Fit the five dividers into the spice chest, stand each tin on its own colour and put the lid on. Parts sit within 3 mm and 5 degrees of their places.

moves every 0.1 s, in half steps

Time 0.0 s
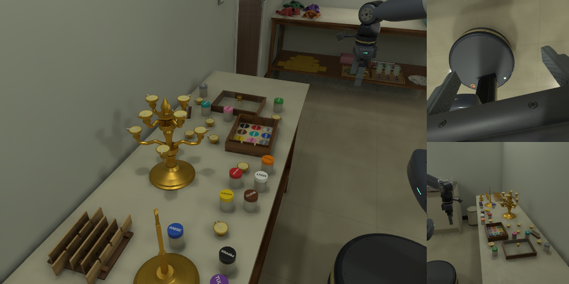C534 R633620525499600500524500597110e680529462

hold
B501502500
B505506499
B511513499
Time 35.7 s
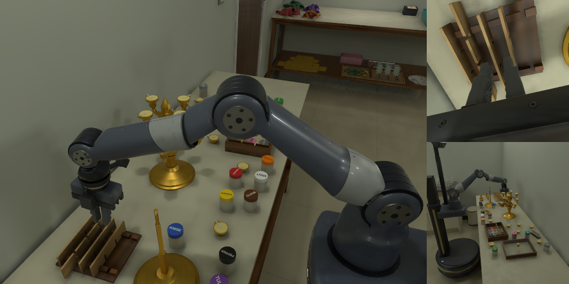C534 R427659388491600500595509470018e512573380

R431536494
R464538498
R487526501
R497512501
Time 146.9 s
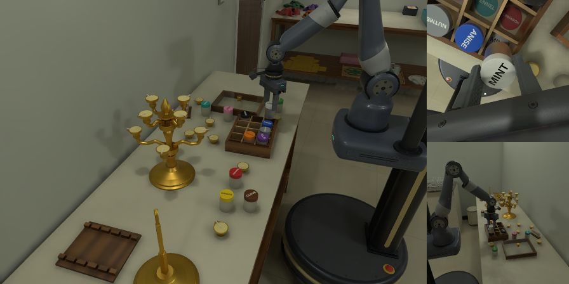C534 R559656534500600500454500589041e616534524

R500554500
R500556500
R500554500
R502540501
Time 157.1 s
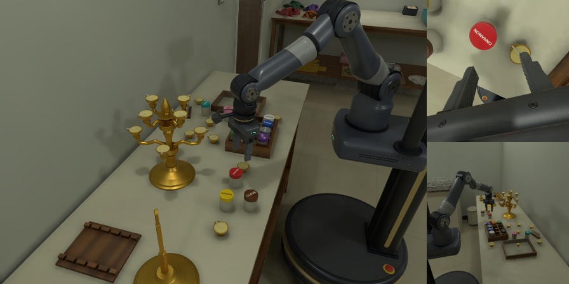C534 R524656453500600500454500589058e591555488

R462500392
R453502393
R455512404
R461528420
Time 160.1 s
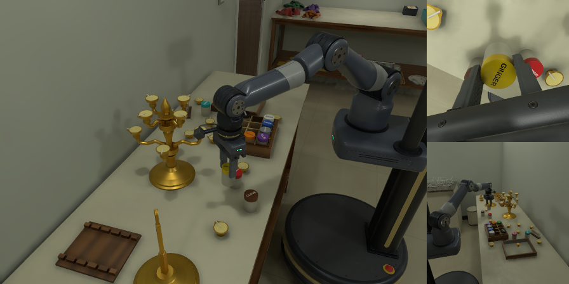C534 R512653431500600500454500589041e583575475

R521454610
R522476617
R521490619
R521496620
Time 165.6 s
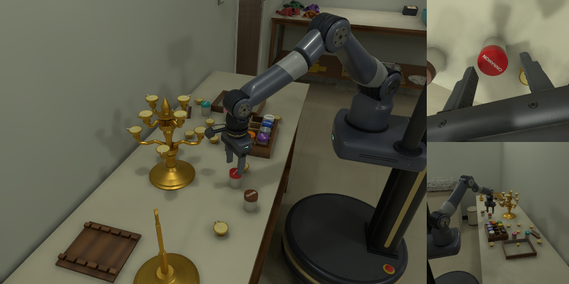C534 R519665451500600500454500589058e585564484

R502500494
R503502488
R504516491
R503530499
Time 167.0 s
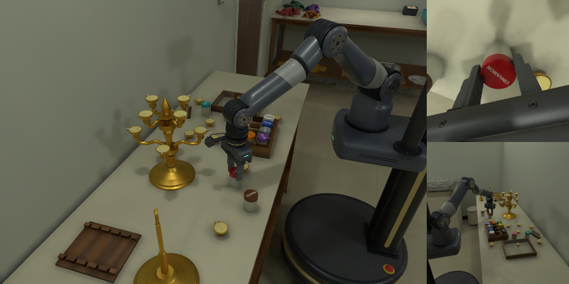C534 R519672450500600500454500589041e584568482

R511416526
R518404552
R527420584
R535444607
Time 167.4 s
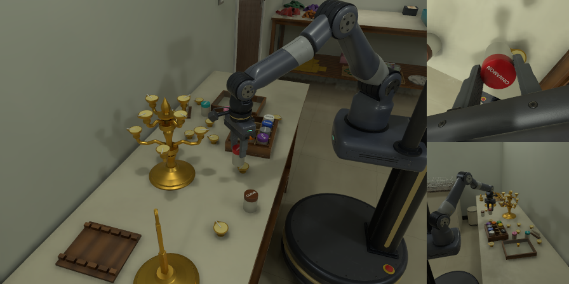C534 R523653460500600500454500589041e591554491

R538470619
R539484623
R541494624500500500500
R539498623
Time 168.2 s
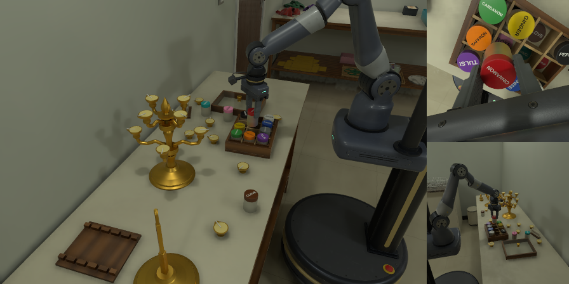C534 R540649514500600499454500589041e607538516

R536500614
R531500599
R524504574
R517504550
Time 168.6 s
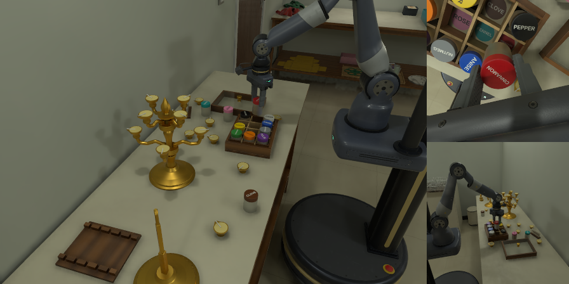C534 R547649535500600500454500589041e610536524

R508502523
R503500508
hold
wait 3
R500498500
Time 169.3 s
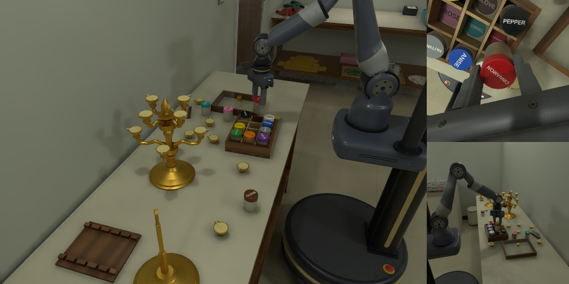C534 R547650538500600500454500589041e611536525

hold
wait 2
R500520500
R498540499
R498552499
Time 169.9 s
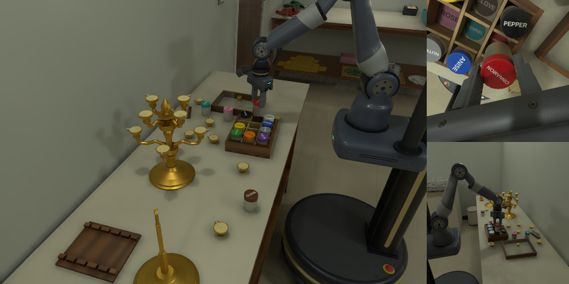C534 R547654538500600500454500589041e608538526

R500554500
R502556501
R502552501
R502540501
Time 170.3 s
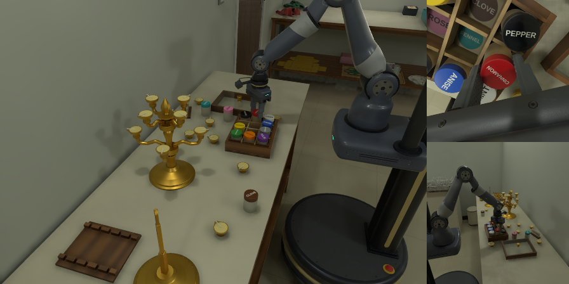C534 R547666538500600500454500589041e600543527

R502524501
R502510501
hold
hold
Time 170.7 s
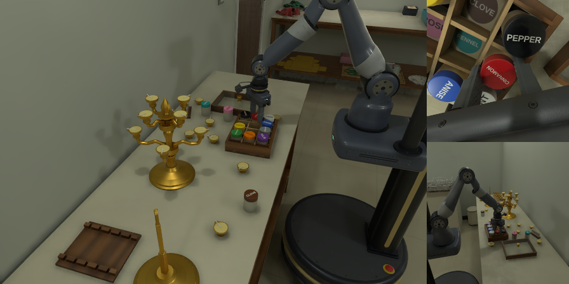C534 R547670538500600500454500589041e598544528

R502502501500500500510
hold
hold
R502500501499500502500
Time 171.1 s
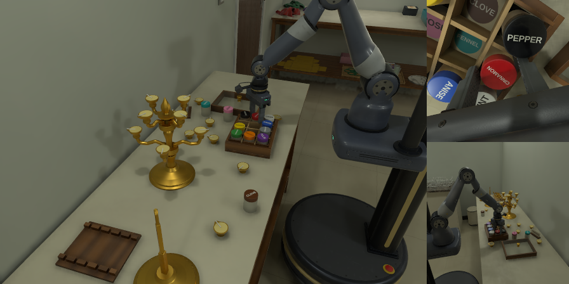C534 R547670538500600500454500589051e598544528

R502484501
R501460503
R483440515
R454434535
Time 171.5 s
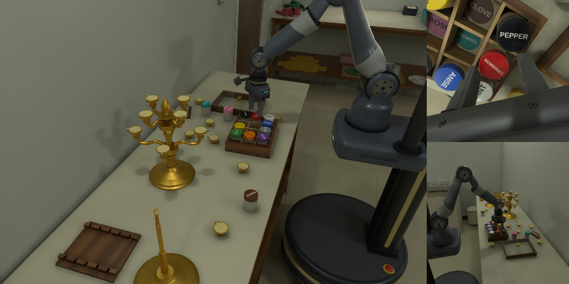C534 R545662539499600500454500589051e602542527

R426448556
R408476569
R407504570501500498507
R416524563
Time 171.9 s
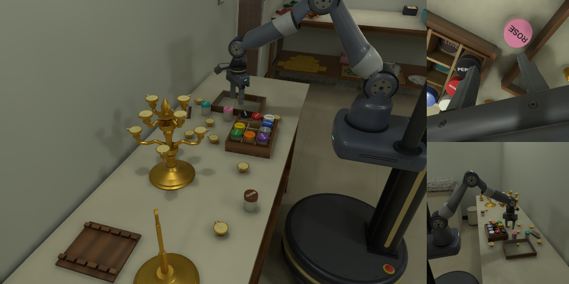C534 R524657555501600500454500589056e593549534

R441536545
R469540524
R488530508
hold
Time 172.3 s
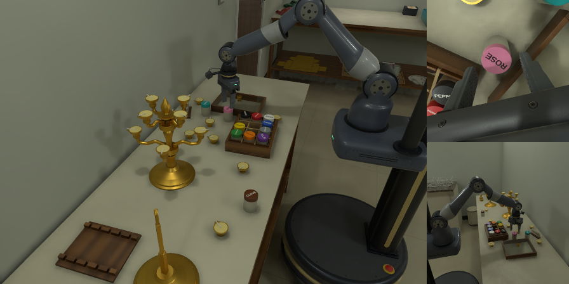C534 R518665559501600500454500589058e585559538

R502500501
hold
hold
R501516498
R501534496
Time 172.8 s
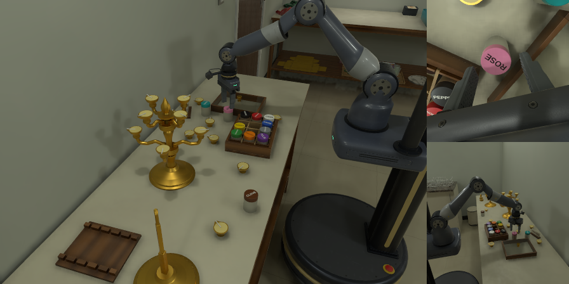C534 R518666559500600500454500589058e584560538

R501538496
R503530499499500502476
R502516501
hold
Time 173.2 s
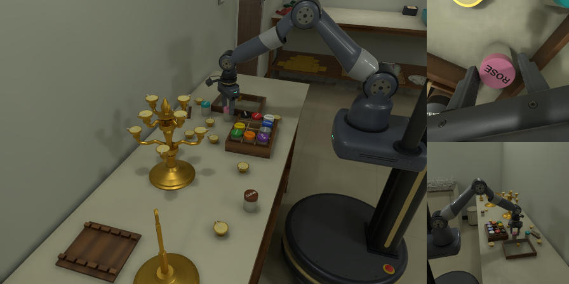C534 R518673559500600500454500589048e582563539

hold
hold
R503498499
R503494499500500500491
R503472499
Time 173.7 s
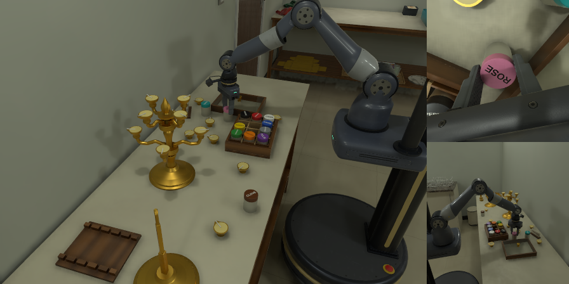C534 R518673559500600500454500589042e582562539

R503442497
R512412481
R523396460
R538414427
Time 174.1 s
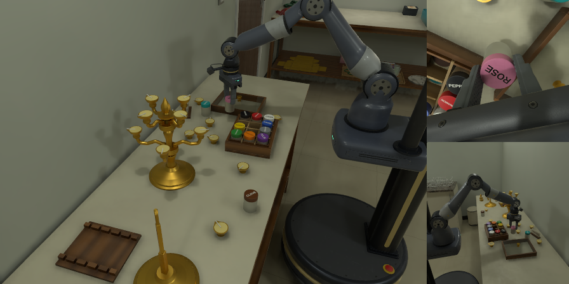C534 R519658556500600500454500589041e590553535

R550450402
R556478389
R557494385
R555500391
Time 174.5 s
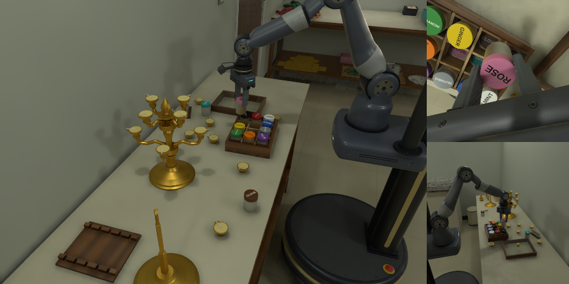C534 R530649534500600500454500589041e601542523

R549502405
R537504429
R526504452
R511502478
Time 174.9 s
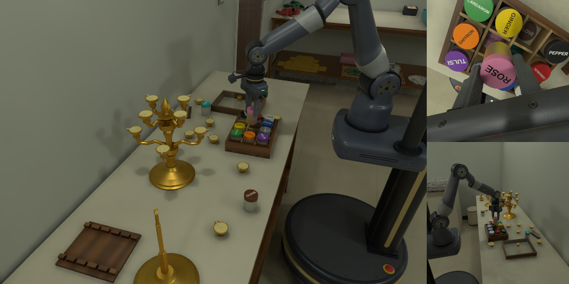C534 R539650514500600500454500589041e606539516

hold
hold
hold
R502520501
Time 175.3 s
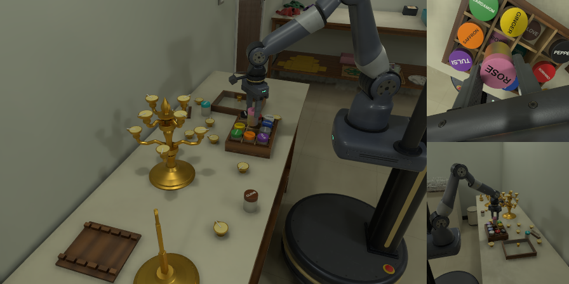C534 R539650514500600500454500589041e606539516

R503540503
R501550503
R502554501
R502556501
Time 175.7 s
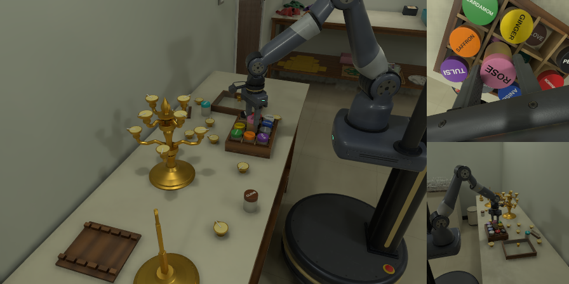C534 R539660514500600500454500589041e600542516

R502554501
R502540501
R502522501
R502510501
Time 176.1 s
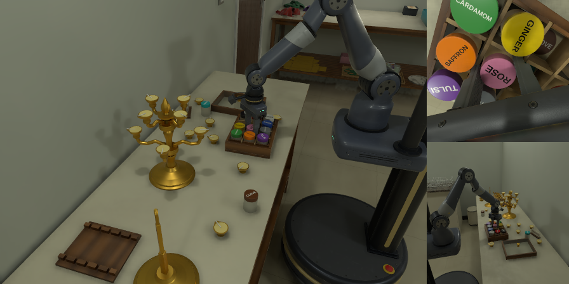C534 R539670514500600500454500589042e594546515

hold
R502502501498500499500
hold
hold
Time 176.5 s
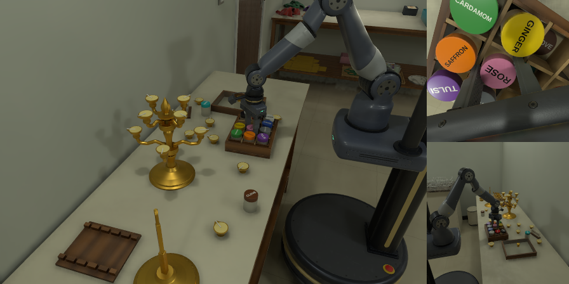C534 R539669514500600499454500589041e594546515

R502504501500500500510
hold
hold
R502498501
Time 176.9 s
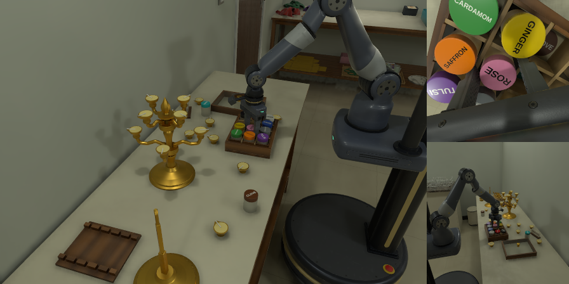C534 R539670514500600500454500589051e594547515

R502492501
R502472501
R502450494
R499434465
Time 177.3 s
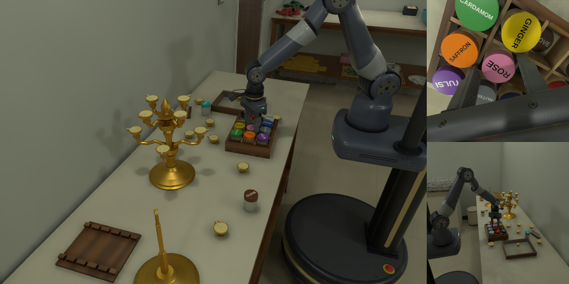C534 R539666513500600500454500589051e597544515

R495436431
R491456399
R489482382500500500507
R489496377
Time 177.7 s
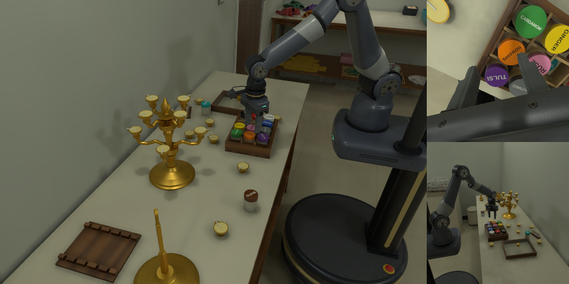C534 R538655496500600500454500589052e601542506

R488498374
R490500375
R488500374
R488498374
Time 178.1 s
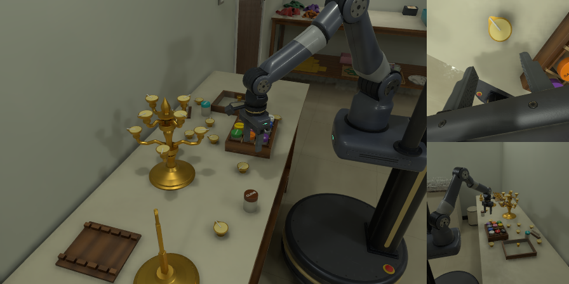C534 R534655465500600500454500589058e597548493

R489498377
R489502377
R490506375500500500500
R490518390
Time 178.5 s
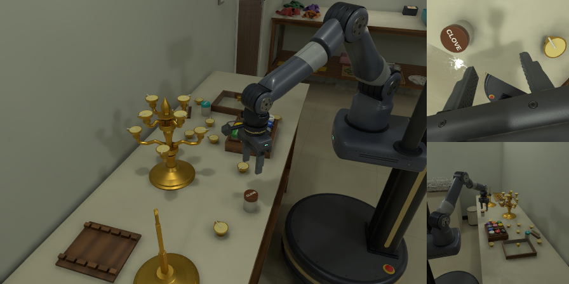C534 R531656438500600500454500589058e594558479

R493530409
R495536444
R497532475
R499520491
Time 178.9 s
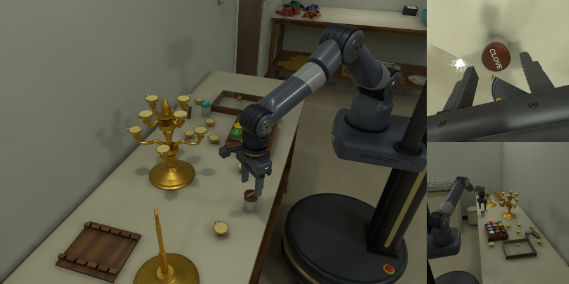C534 R530663424501600500454500589058e590569470

hold
hold
hold
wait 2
R502496505
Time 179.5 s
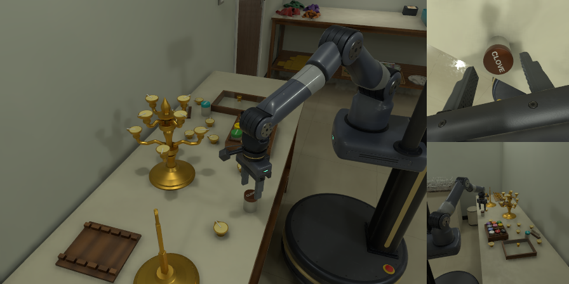C534 R530665423500600500454500589058e590569470

hold
hold
hold
R502518501
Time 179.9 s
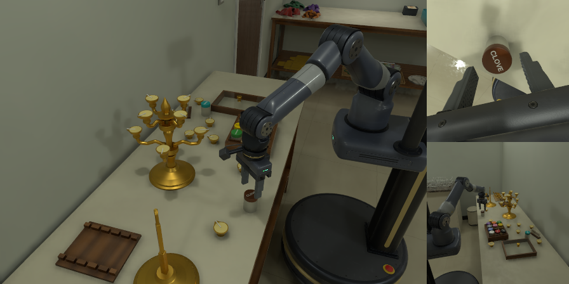C534 R530664424500600500454500589058e590569470

R501536498
R501540498
R502530501499500502476
R501516503
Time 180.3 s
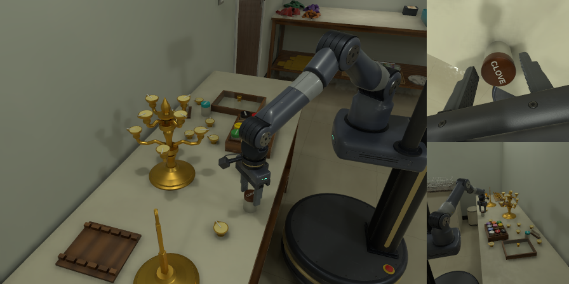C534 R529672423500600500454500589053e589573469

hold
R502500501500500500500
R502498501
hold
R501494503500500500491
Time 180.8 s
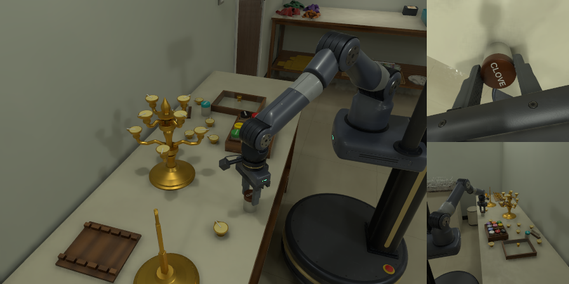C534 R529673423500600500454500589042e588573468

R501474503
R501446507
R502418527
R504402555
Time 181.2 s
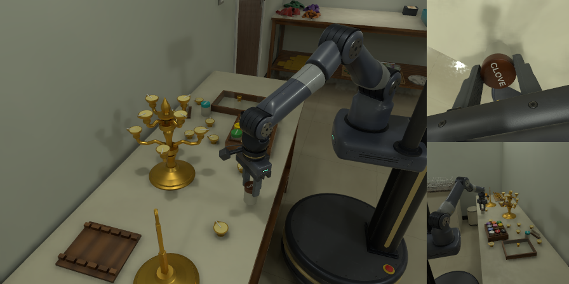C534 R529662426500600500454500589041e591567472

R504418586
R503444611
R501470626
R502484630
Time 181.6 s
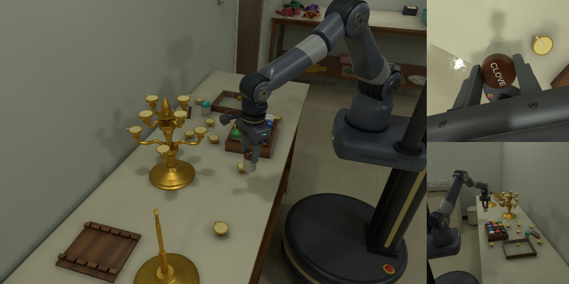C534 R530649448500600500454500589041e596552486

R502494628
R504498629
R504500629
R503498631
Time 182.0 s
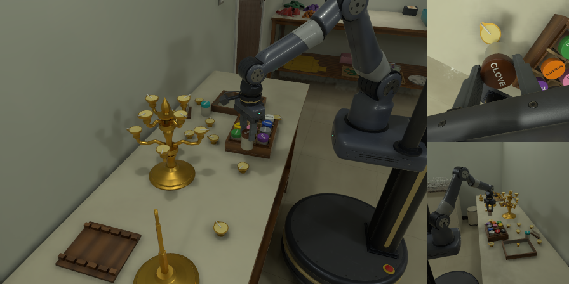C534 R530649476500600500454500589041e599545499

R502498630
R504498629
R504498629
R503498626500500500500
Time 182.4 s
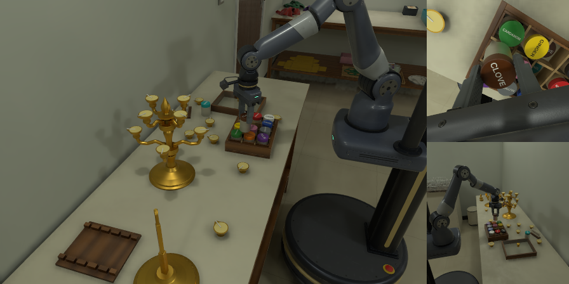C534 R531649504500600500454500589041e600542512

R503500620
R503500605
R502502576
R501504550
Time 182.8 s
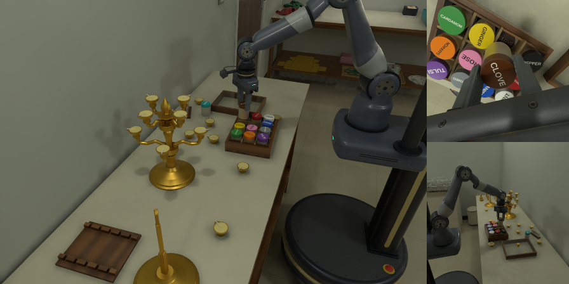C534 R531649525500600499454500589041e601542521

R500502526
hold
R503498499
hold
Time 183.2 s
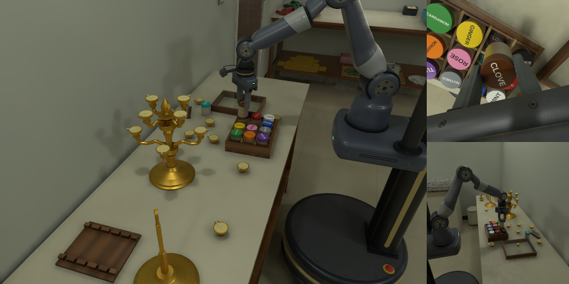C534 R531650530500600500454500589041e600542523

hold
hold
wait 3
R501520498
R499540497
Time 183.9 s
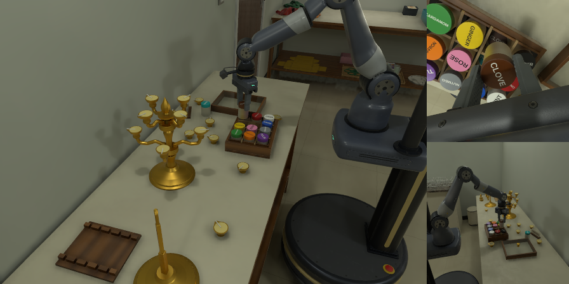C534 R531652530500600500454500589041e599543523

R500552500
R502554501
R502556501
R502552501
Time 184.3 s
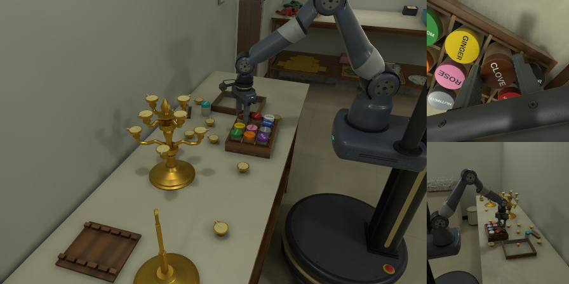C534 R531665529500600500454500589041e593548523

R502538501
R502524501
R502510501499500502500
hold
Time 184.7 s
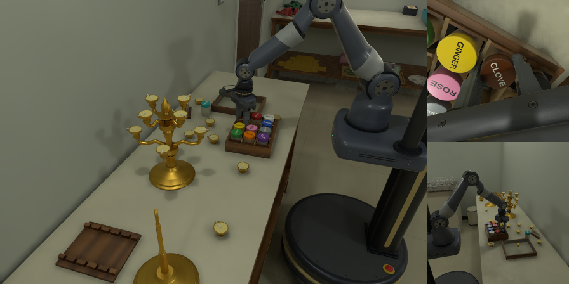C534 R531670529499600500454500589041e590550523

R502502501
hold
R502502501500500500510
hold
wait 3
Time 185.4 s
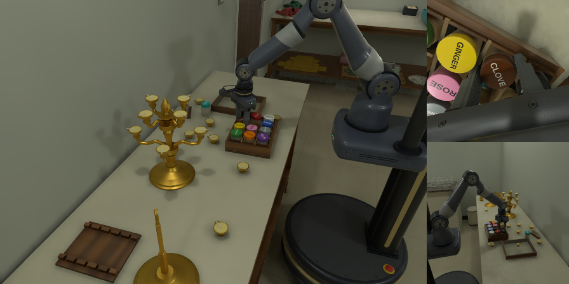C534 R531670529500600500454500589049e590550523

hold
R502496501
R502472501
R495450507
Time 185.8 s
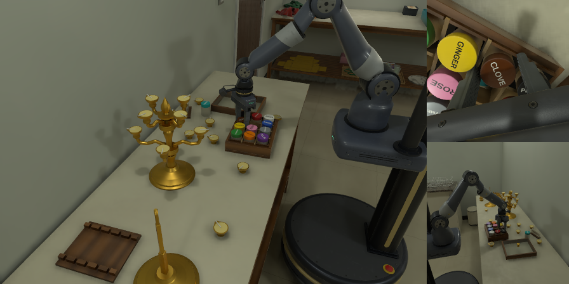C534 R531668529500600500454500589051e591549523

R467456539
R437476572
R418490592
R414496595499500502507
